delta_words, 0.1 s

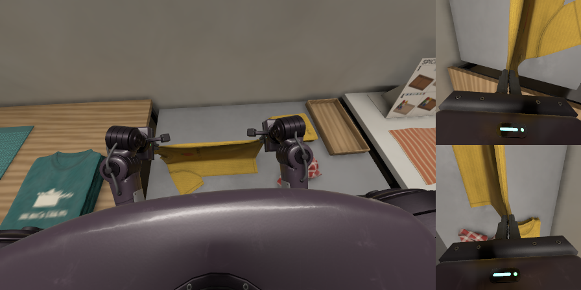R 188 528 305, -4 93 37, -7 -37 93, 3. L -253 527 271, -3 93 37, 7 37 -93, 3. Base. Head -6 62. Camera 1482, 0 88 47, 100 0 0

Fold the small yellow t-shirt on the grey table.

R down 2 away 2 tipaway 0 close 3 L down 2 away 2 tipaway 0 close 2 B500500500
